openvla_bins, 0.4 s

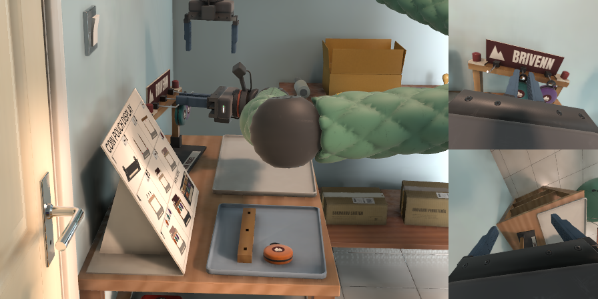R -35 -268 1958, -1 95 33, 98 8 -18, 110. L -95 -116 1710, -98 -9 18, 20 -31 93, 17. Camera 611, 1 -95 -33

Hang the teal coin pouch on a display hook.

128 128 128 128 128 128 255 123 131 130 128 128 128 28
